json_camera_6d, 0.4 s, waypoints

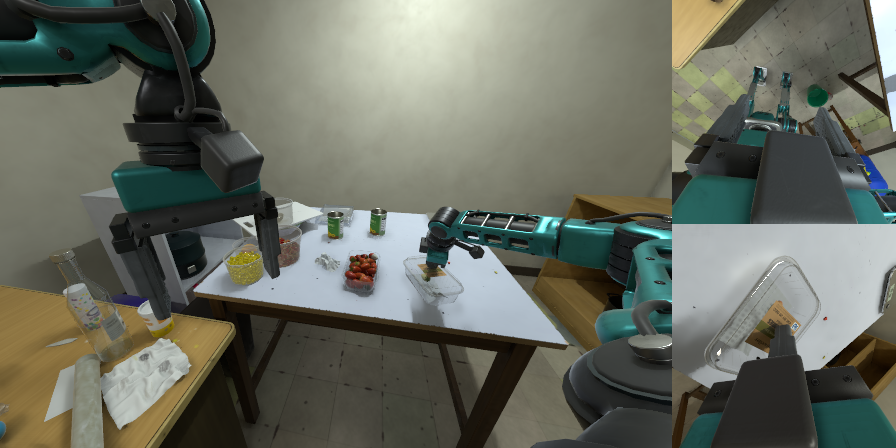R 298 123 691, 19 60 78, 33 -78 53, 0. L -120 59 236, 0 91 41, 82 -23 52, 94. Camera 483, 0 -91 -41
{"right": {"position": [0.298, 0.123, 0.691], "rotation": [-0.925, -0.154, 0.347, 0.328, -0.785, 0.526], "gripper": 0.000}, "left": {"position": [-0.120, 0.059, 0.236], "rotation": [-0.569, -0.338, 0.750, 0.822, -0.234, 0.518], "gripper": 0.094}}

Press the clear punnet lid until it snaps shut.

{"right": {"position": [0.298, 0.135, 0.699], "rotation": [-0.925, -0.153, 0.348, 0.328, -0.785, 0.526], "gripper": 0.000}, "left": {"position": [-0.120, 0.059, 0.236], "rotation": [-0.569, -0.338, 0.750, 0.823, -0.234, 0.518], "gripper": 0.094}}
